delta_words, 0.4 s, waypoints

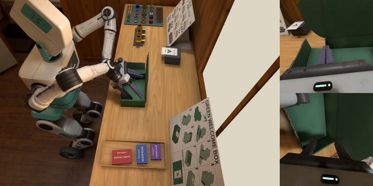R -2 956 653, 60 76 -24, 73 -65 -23, 74. L 31 986 850, 87 48 6, 7 0 -100, 2. Base. Camera 1029, 2 81 58, 100 -2 0

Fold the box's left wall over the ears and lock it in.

R left 7 down 4 away 15 tipaway 26 cw 13 tipleft 6 close 31 L right 1 down 5 away 2 tipaway 0 close 2 B500500500
